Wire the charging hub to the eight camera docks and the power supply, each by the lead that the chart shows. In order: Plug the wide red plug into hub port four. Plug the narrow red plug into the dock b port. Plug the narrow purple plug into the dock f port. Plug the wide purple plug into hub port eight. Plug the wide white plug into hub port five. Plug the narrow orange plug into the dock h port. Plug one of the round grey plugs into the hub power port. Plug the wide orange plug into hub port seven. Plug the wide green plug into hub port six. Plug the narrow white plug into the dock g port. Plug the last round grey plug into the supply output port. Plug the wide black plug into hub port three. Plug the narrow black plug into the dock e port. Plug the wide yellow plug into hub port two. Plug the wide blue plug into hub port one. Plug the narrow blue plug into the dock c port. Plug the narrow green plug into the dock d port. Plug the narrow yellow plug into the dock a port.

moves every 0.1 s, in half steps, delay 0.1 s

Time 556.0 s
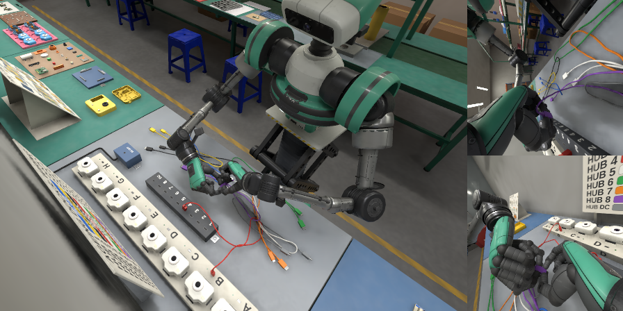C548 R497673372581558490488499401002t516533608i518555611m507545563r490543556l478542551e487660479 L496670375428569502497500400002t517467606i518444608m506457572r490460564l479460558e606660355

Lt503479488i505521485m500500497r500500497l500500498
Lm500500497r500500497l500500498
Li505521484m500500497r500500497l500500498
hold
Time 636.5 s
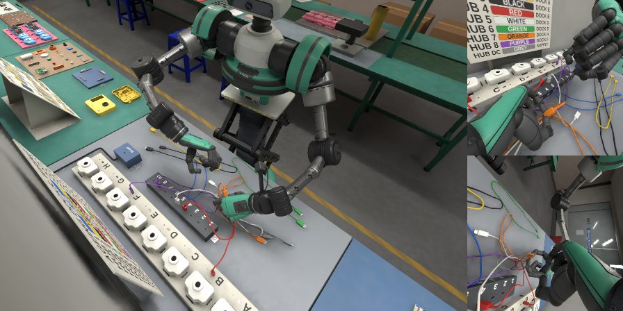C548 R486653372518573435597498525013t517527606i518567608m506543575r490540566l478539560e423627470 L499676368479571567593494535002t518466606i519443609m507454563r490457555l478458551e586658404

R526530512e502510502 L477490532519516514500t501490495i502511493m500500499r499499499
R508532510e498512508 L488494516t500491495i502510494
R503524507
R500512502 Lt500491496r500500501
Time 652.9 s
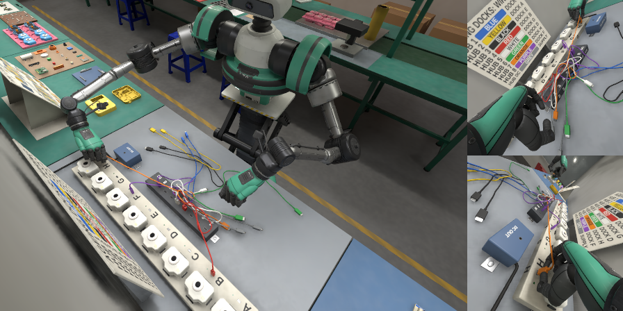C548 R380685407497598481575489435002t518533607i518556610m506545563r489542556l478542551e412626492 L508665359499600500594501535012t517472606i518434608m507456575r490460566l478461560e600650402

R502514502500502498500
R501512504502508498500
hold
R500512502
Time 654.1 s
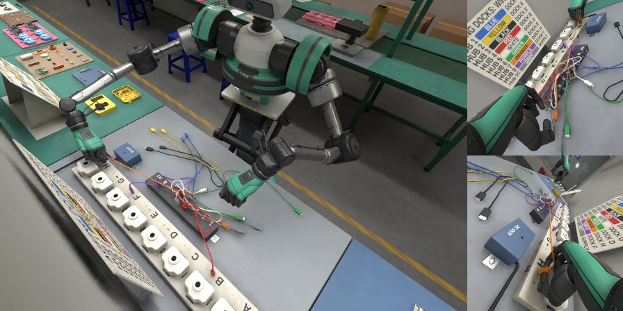C548 R380686407498598479576488436002t517534607i518556610m506545563r489542556l478542551e412626492 L508665358499600500594501535012t517472606i518434608m507456575r490460566l478461560e600650401

R501534504
R502534502
hold
hold
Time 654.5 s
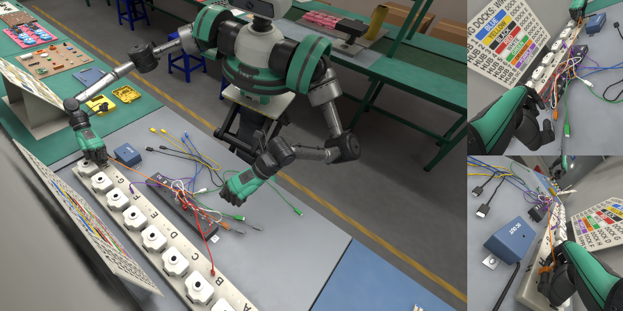C548 R380687407497596474574485435002t517534606i518557610m506545563r489542556l478542551e412627495 L508665359499600500594501535012t517472606i518434608m507456575r490460566l478461560e600650402

R500522500t503520488i505477483m500499501r500501501 L499506494500492498500t500499500i500502500m500500499
R500516500t502510495i503490491m500499505r500500503l501498502 L503514488500484498500t500496499i500504498m500500498r500500499l501499498
R500510500500500500500t501498500i500505497m500500506r501498508l500499504 L507528479500470498500t500499500i500501500m499500500r500500501l501500500
R500502500t500493502i498510498m500499508r500498505l500499505 L512538472498456500500r500500501
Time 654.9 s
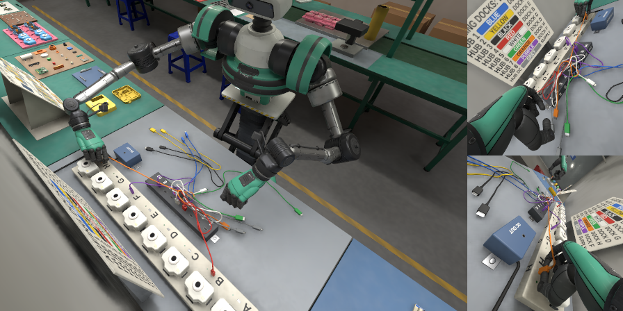C548 R380687407497597474574485435001t518534605i521558609m506544566r490542558l478540552e412627495 L509667357500600500591500541008t517470606i518437607m507456573r490460565l479461559e600650402

R500496500t499491503i496511500m500499507 L517546467498446500500m500500501l500500501
R500490500t499494501m500499506r500500502 L520548465498442500500i500499500
R498490498t500498499i499501500m500500502l500500502 L522548466500442500500
R495486493i500499500r500500502 L519548467498444500500
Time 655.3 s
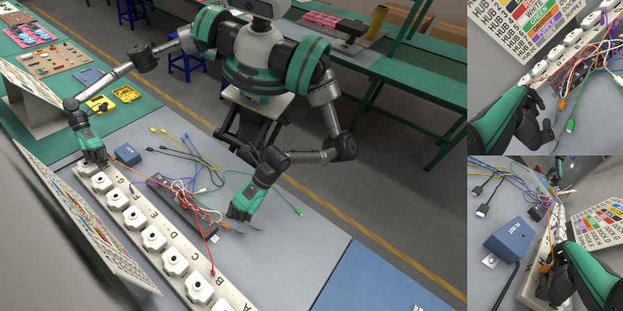C548 R380687407497597474574485435015t517526607i517568608m506543575r490541564l478540557e411627496 L513677350500600500567500575010t517471606i518435608m506457574r490460566l479461560e600655407

R490472490t500501499r500500502 L519546467498446500500
R490454488l501500501 L516544471498450500500
R497436487500502502500 L513534478500462500500
R512426484498504502500 L509522486500474498500
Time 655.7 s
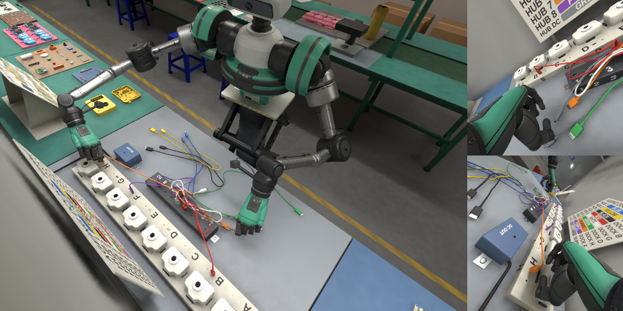C548 R378678405496596474574485435013t517527606i517567608m506543574r490541566l479540559e411624494 L516686344500600500539500592010t517471606i518435608m506457574r490460566l479461560e596659410

R537434481495506505500l500499501
R563448475491510506500e486486556 L502502498498496500500
R586468469488512510500e489490561
R601480466485514511500e493492554
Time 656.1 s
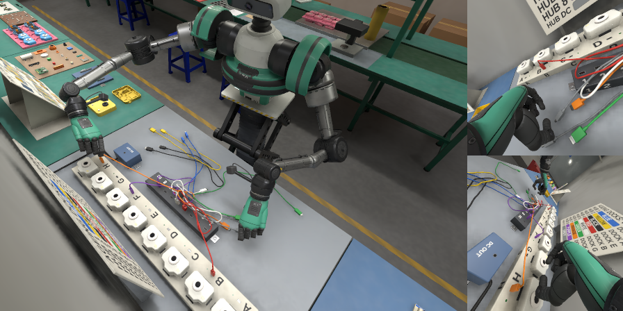C548 R387668401492595470571485431013t517527606i517567608m506543574r490541566l478539559e409621501 L516687343500600500534500594010t517471606i518435608m506457574r490460566l479461560e595660410

R612486463485516511500e496494540
R617486461483516511500e497492526
R619486462483516513500
R619486462483516513500
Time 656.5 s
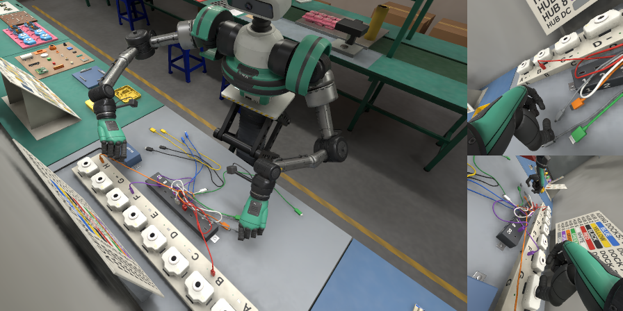C548 R408665393480590462565483426013t517527606i517567608m506543574r490541566l478539559e408619509 L516687343500600500534500594010t517471606i518435608m506457574r490460566l479461560e595660410

R619484462483516513500 L500500500
R619484460481516510500
R619484460481516512500
R617484460483518513500
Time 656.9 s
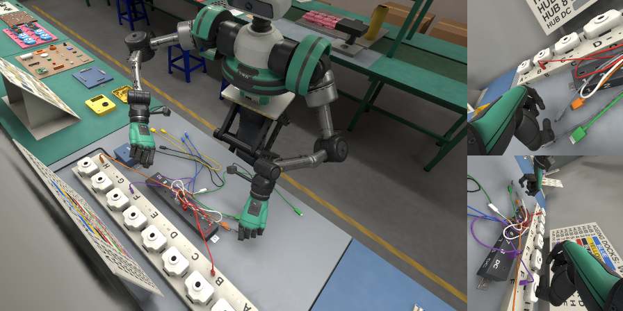C548 R435662384467582454558479421013t517527606i517567608m506543574r490541566l478539559e409622503 L516687343500600499534500594010t517471606i518435608m506457574r490460566l479461560e595660410

R615482459483518513500
R615482459481518512500
R610484462481518512500
R599486466483516511500
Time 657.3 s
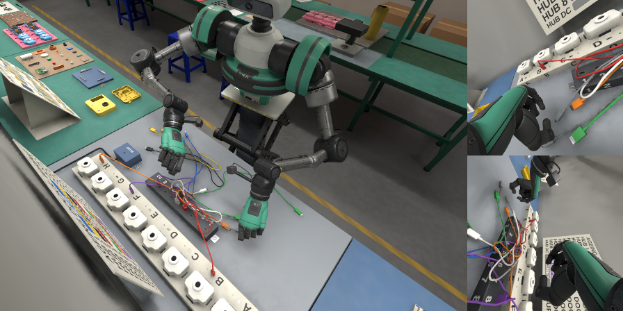C548 R458658375455573449550474417013t517527606i517567608m506543574r490541566l478539559e417635488 L516687343500600500534500594010t517471606i518435608m506457574r490460566l479461560e595660410

R573490475490512510500
R548494484492508507500
R522498492
hold
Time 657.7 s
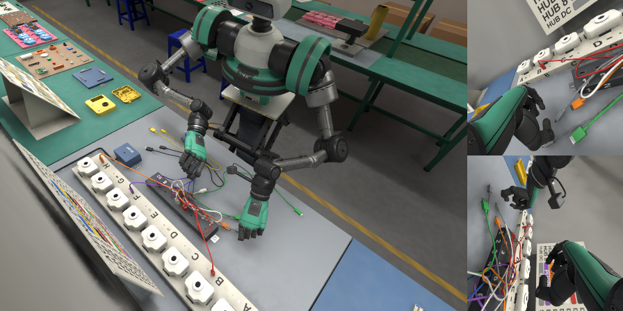C548 R469656371448568448546471416013t517527606i517567608m506543574r490541566l478539559e425640479 L516687343500600500534500594010t517471606i518435608m506457574r490460566l479461560e595660410

R500500502
hold
hold
L500510502500484500500
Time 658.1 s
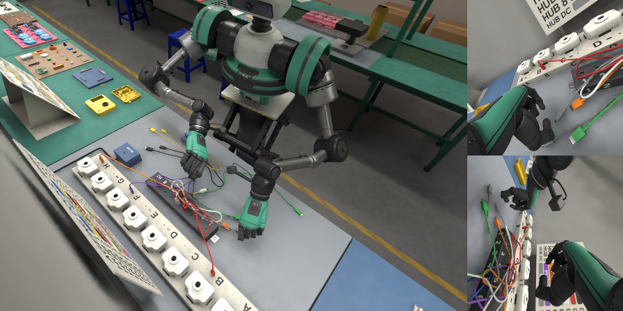C548 R469656372448568448546471416013t517527606i517567608m506543574r490541566l478539559e425640479 L516687343500600500534500594010t517471606i518435608m506457574r490460566l479461560e595660410

L497522503500470500500
L494534509502454500500
L494540509500448500500
L494538507500458500500
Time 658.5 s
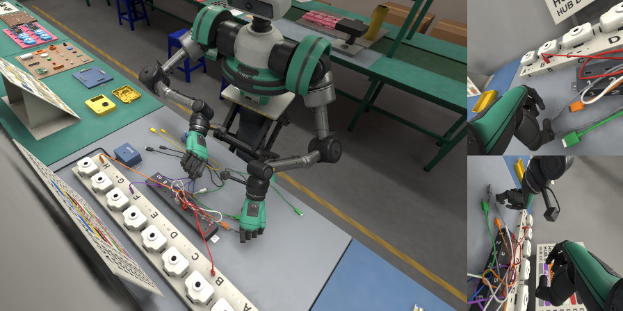C548 R469656372448568448546471416013t517527606i517567608m506543574r490541566l478539559e425640479 L516692344500600500512500599010t517471606i518435608m506457574r490460566l479461560e591662412

L497532503500478500500
L500524502
L502520500500498498500
hold
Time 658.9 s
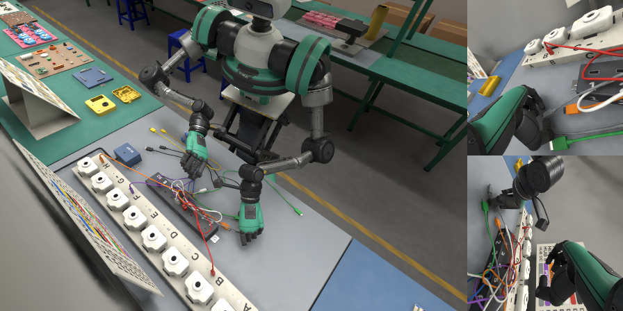C548 R469656372448568448546471416013t517527606i517567608m506543574r490541566l478539559e425640479 L515697344500600500497500600009t517470606i518435608m506457574r490460566l479461560e586666415

hold
L499506504t500501501
hold
hold
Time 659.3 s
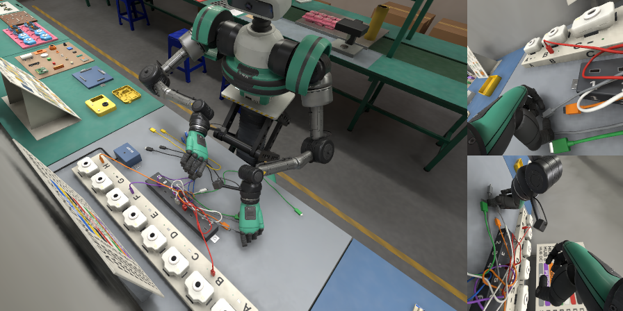C548 R469656372448568448546471416013t517527606i517567608m506543574r490541566l478539559e425640479 L515698344500600500496500600009t517470606i518435607m506457574r490460566l479461560e586666415

Lt500496500i500504501
hold
Lt500496500i500504501
Li500504501
